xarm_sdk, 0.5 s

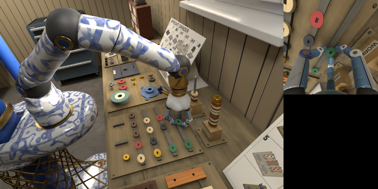R 567 -158 15, 0 0 -100, 100 1 0, 28, tips 0 -20 147, 19 11 147, -20 12 147. Base. Camera 393 -598 532, 8 79 -61, 97 -21 -14
arm.set_servo_cartesian([566.6, -158.2, 14.8, -179.7, -0.2, 90.4])
arm.set_gripper_position(165)
arm.move_thumb(0.0, -20.3, 147.0)
arm.move_index(19.0, 11.1, 147.2)
arm.move_middle(-19.8, 11.7, 147.0)
base.move(0.0, 0.0, 0.0)

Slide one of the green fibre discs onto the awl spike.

arm.set_servo_cartesian([583.7, -132.4, 106.4, -179.7, -0.2, 90.4])
arm.set_gripper_position(61)
arm.move_thumb(0.0, -11.3, 143.1)
arm.move_index(9.0, 5.1, 142.2)
arm.move_middle(-8.6, 4.6, 141.6)
base.move(0.1, 0.0, 0.0)
